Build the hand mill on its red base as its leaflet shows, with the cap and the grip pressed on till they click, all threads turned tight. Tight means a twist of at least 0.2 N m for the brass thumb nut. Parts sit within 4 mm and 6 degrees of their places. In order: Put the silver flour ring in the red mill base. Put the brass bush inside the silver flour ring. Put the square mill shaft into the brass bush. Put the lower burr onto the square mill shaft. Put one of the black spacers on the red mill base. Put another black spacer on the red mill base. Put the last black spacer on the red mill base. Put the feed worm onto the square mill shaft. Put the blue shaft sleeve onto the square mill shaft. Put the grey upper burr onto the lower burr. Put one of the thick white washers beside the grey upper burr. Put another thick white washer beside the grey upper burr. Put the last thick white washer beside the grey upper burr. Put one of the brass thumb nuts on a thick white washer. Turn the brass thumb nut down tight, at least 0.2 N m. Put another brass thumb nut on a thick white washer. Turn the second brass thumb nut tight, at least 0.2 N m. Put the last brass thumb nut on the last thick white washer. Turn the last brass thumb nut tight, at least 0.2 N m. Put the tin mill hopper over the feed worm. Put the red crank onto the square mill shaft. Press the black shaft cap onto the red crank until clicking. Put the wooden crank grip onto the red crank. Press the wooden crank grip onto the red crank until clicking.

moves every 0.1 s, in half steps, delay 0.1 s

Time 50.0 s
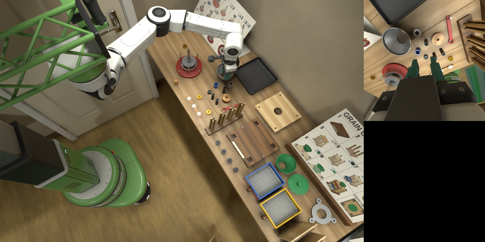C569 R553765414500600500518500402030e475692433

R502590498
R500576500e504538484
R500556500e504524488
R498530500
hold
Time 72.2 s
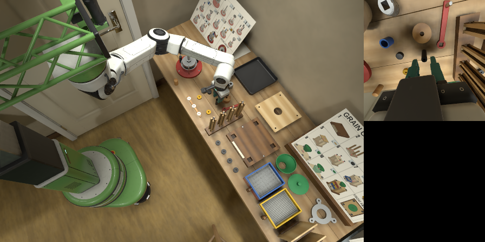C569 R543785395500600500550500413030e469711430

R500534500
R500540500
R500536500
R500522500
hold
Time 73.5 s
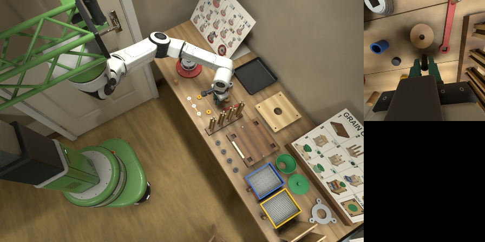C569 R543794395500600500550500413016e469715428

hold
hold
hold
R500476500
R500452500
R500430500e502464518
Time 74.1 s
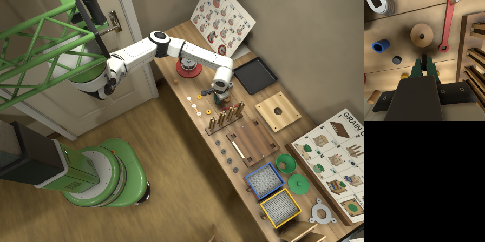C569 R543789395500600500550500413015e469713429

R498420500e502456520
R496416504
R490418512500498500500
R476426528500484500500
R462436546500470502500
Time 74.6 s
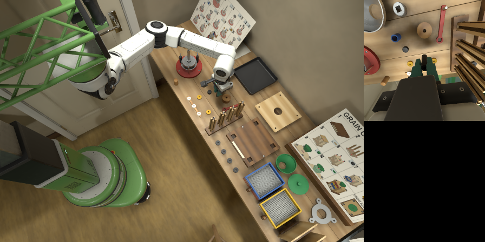C569 R540768398501600500554500416015e466703435

R444460568500454502500e432484538
R432480584500444500500e412490540
R426494592500440500500e402502533
R426498592500442500500e406508523
R426500590500442502500e406508517
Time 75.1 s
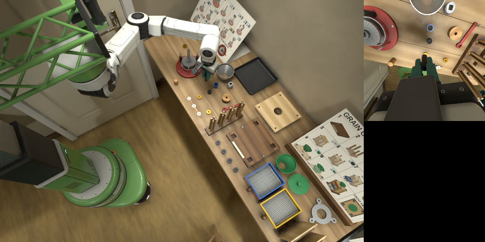C569 R521762422500600500590500456015e444702444

R424500590500442500500e408502514
R426500590500444500500
R432502584500448500500
R452516560500464502500
R472528532500480502500
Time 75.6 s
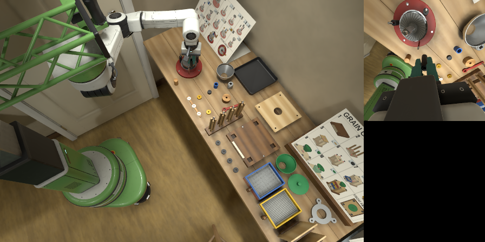C569 R505764441500600500600500496015e422704446

R490520512
R496506504
R500500500
hold
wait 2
R500504500
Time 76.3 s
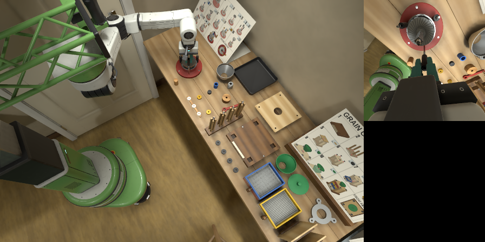C569 R503766443500600500600500500015e421705445

R500508500
R500510500500498500500
R502510498
R500512498
R500510500
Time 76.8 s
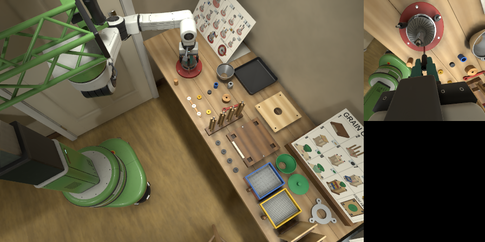C569 R504769443500600500600500501015e421707445

R500506500
hold
hold
hold
R500508500
R500518500e500504498
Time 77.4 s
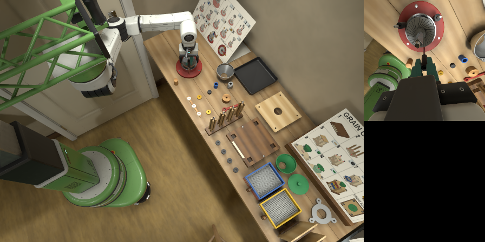C569 R504770443500600500600500501015e421708444

R500518500e500500500
R500512500e500502500
R500508500
R500508500
R500506500
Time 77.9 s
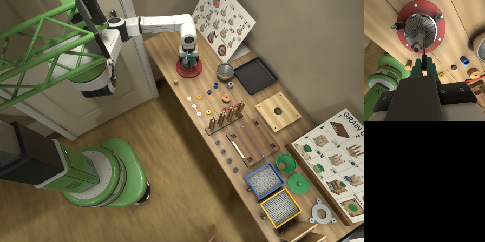C569 R504774443500600500600500501015e421708444

hold
hold
R500502500
R498498500
R498496500
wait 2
R500498500
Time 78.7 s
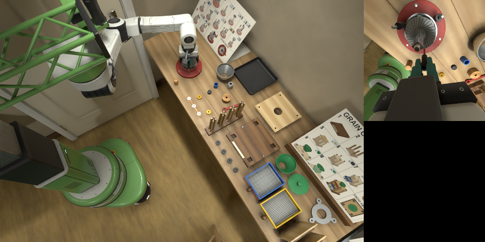C569 R503773443500600500600500501015e421708444

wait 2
R500500500
R500502500
R500506500
R500508500
R500506500
hold
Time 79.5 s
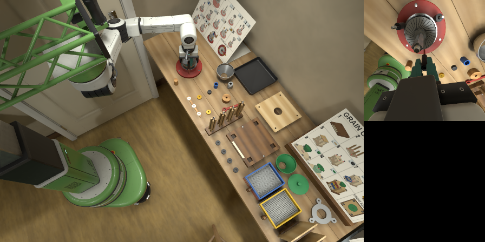C569 R503775443500600500600500501015e421709444

hold
hold
R500512498
R500526498
R500538500
R500542500
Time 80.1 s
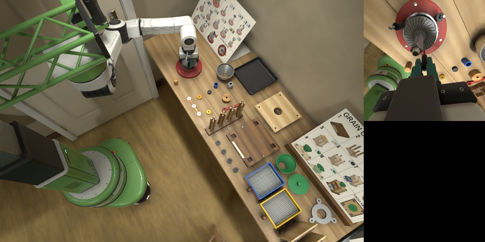C569 R503780443500600500600500501015e421712443

R500544500
R500540500e502514492
R500534500e502510494
R500526500
R500514500
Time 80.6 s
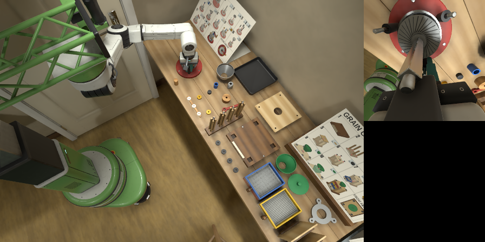C569 R503790443500600500600500501015e422716441

hold
hold
R498500500500500500515
hold
hold
hold
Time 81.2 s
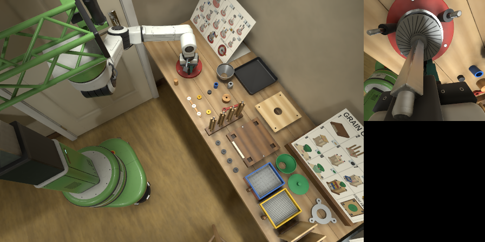C569 R503790443500600500600500501015e422716440

hold
hold
hold
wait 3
R500472500
R502442498500500500517
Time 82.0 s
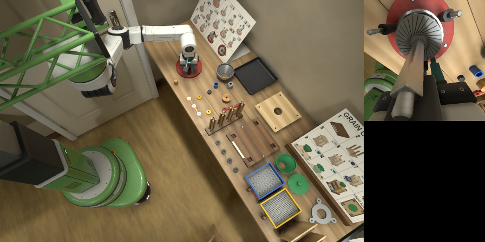C569 R503788443500600500600500501030e422715441

R506422498
R518422494e512460518
R556446480500496500500e554470512
R594476465500492500500e596488501
R618496457500490500500e618500487
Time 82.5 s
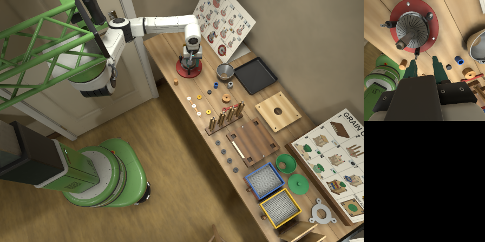C569 R515773439500600500600500503047e432708444

R622498457500490500500e624500477
R622500455500490500500e624494469
R622502455502488498500e622490461
R624504457502488498500e618486451
R618514459500490498500
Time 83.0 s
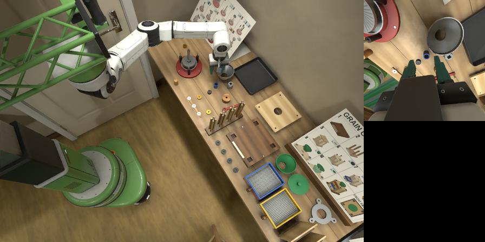C569 R547773427499600500599501514047e466706434

R594536467500492498500
R566558476502494498500
R536566490
R514558498
R502534502
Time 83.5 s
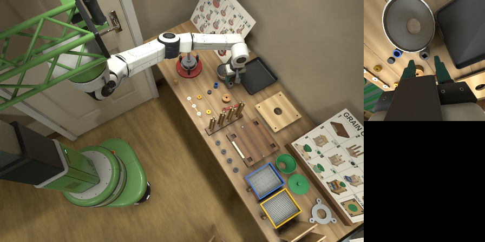C569 R563787422500600500598500518047e482710420

hold
hold
R498500502
hold
R500500500
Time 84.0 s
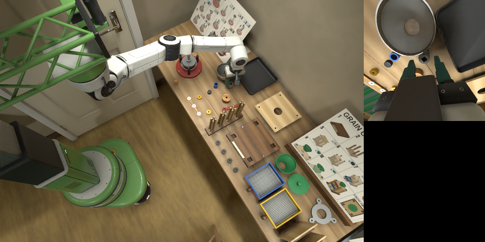C569 R563788422500600500598500518047e482711420

R500506500
R500518500
R500530500
R500536498
R498534498
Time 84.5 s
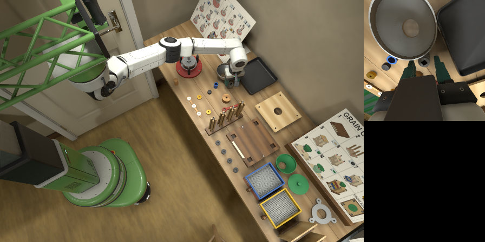C569 R563794422500600500598500518047e483713418

R498528500
R500518500
R500508500
hold
hold
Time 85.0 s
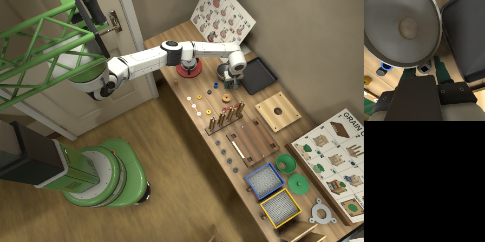C569 R563798422500600500598500518047e484715416

R500500500500500500460
R500500500500500500460
R500500498500500500460
hold
R500498500500500500460
hold
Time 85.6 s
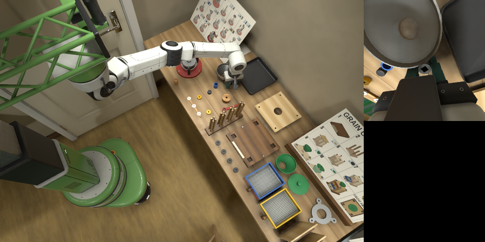C569 R563798422500600500598500518032e484715416

hold
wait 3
R500474500
R500450500e492476524
R500428500e490466530
R498416500e488464532
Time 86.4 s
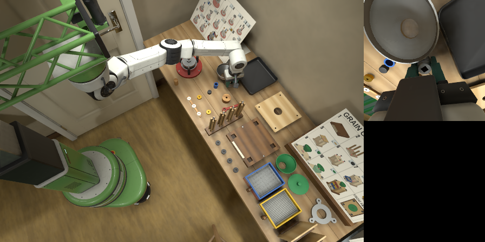C569 R563790422500600500598500518032e482711420

R500410500e492462528
R500410500e496460524
R500410498e498458522
R496410502
R488414506
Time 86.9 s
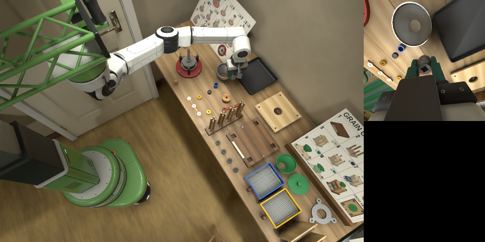C569 R563768422500600500598500518032e480700427

R476418514
R452432530500504500500
R428450544500506502500e432480550
R408472556498506502500e412494552
R398490559498506502500e400506547
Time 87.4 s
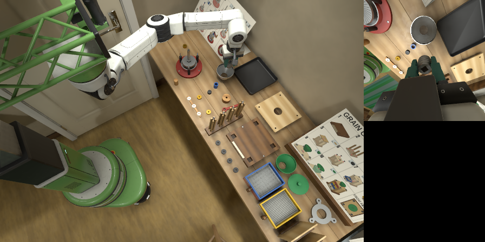C569 R551750429500600501599500515032e465695438

R394500563498506500500e394510541
R392500563500508500500e394510533
R392500563500508502500e394508525
R394500563500506502500e398502519
R396500561500506500500e400500513
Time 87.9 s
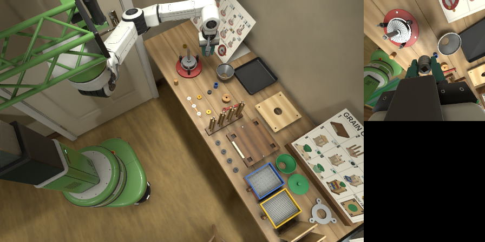C569 R519750448500600500600500508032e437697447

R402502557500506500500e406500507
R430514542
R460526524500502502500
R484520510
hold
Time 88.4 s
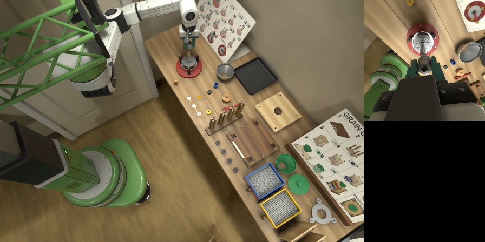C569 R504754457500600500600500505032e422699447

hold
hold
R500506498
R500514498
R500518498
R500516500
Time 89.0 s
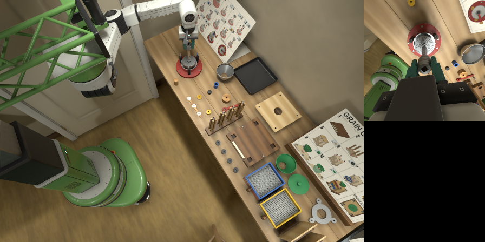C569 R503756457500600500600500505032e422701447

R500514500
R500512500
hold
hold
hold
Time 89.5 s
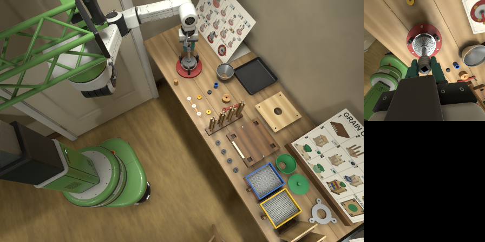C569 R503759457500600500600500505032e422702446

R500516500
R500534500
R500548498e500518494
R500550500
R500552500
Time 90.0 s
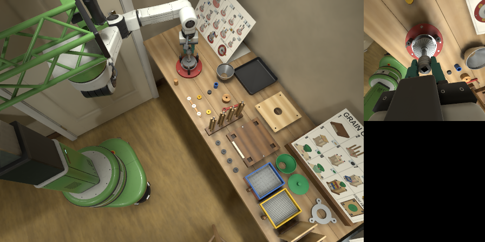C569 R503767457500600500600500505032e422706445

R500550500
R500542500
R500532498
R500518500
hold
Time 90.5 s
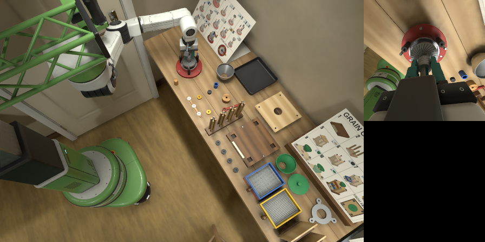C569 R503779457500600500600500505032e423711443

hold
R500500500500500500515
hold
hold
hold
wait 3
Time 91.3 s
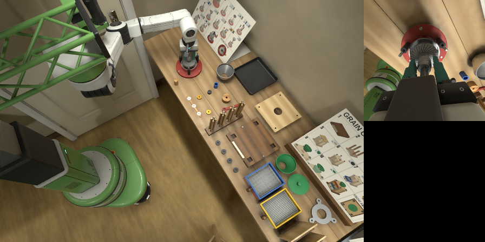C569 R503779457500600500600500505047e423712443

hold
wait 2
R500472500
R500444500e494470512
R498424500e494460516
R502418496500502500492e498458516
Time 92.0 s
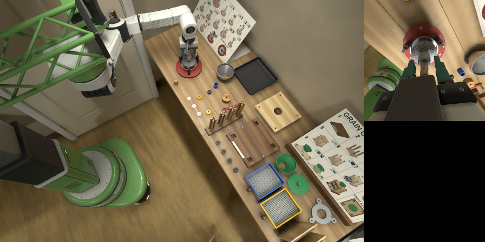C569 R503767457500600500600500505047e422706445

R514420486500512500500e510460514
R532432470500526500500e528466510
R560462446498546500500e556474506
R582488426498566500500
R594500417500576500500
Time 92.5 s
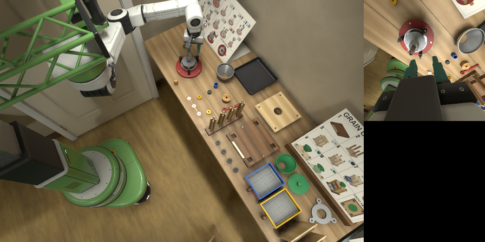C569 R515756447500600500596500472039e433699447

R594500415500578500500
R594506417500580500500e600488481
R590518420500578500500e596490475
R572540436500560498500
R548564454500538498500
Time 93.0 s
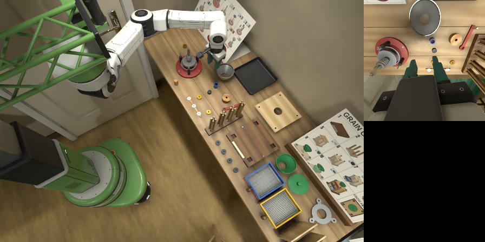C569 R540762425500600500554500416039e458698441

R526580476500518498500
R512586490
R502590498e506540482
R500588500
R498574500
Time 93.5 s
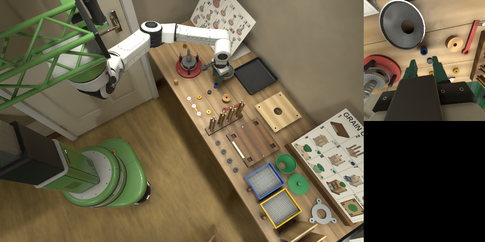C569 R543783422500600500550500413039e462709435

R498554500
R498528500
hold
hold
hold
R500510500
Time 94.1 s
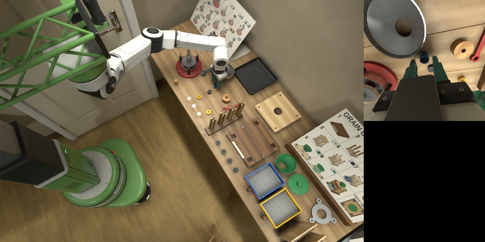C569 R542790422500600500550500413039e462713433

R500524500
R500532498
R500534500
R500530500
R500522500
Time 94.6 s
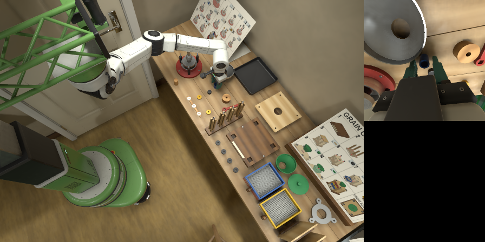C569 R542797423500600500550500413039e463717430

R500512500
hold
hold
R500498500500500500461
hold
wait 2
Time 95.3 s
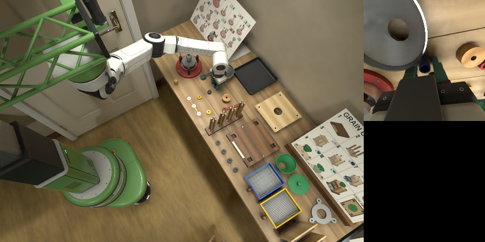C569 R542800423500600500550500413039e463717430

hold
hold
hold
hold
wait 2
R500476498e500482510
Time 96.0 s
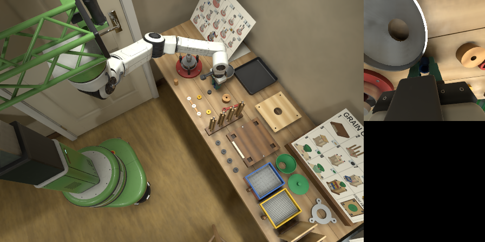C569 R543800423500600500550500413024e463717430

R500452498
R498430500
R498420500
R500414500
R500414500e500456520
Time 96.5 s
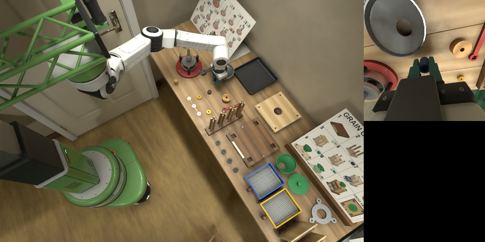C569 R542784423501600500550500413024e462709435

R500414500e502450520
R498416502
R494416506
R484418514
R464430530500496502500
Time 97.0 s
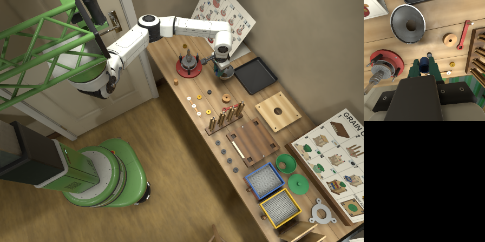C569 R541759424500600500550500413024e460698440

R446444548500492502500
R428468566500488500500e424482530
R416486576500488500500e410490528
R410496580500488500500e404496521
R412500580500488500500e410502514
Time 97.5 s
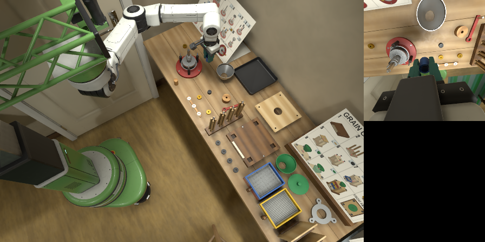C569 R524751439500600500557500418024e439694447

R414500578500490502500e414502508
R418504572500490502500e424502504
R440516552500492500500e444506500
R466526528500496500500e470510498
R488520510
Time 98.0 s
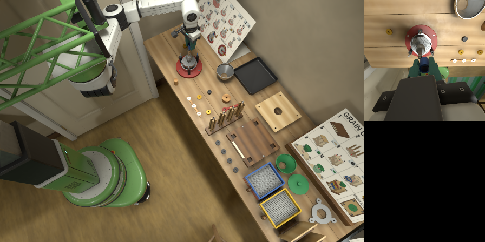C569 R504754456500600500564500423024e422695448

hold
hold
hold
R500506500
R500514502
R500518500
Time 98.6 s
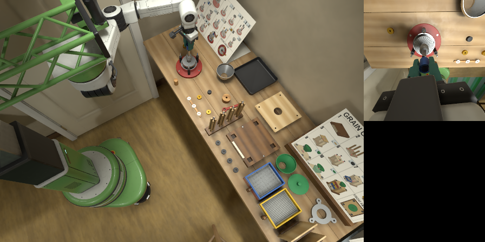C569 R503756457500600500564500423024e421696448

R500518500
R500516500
R500512500
R500506500
hold
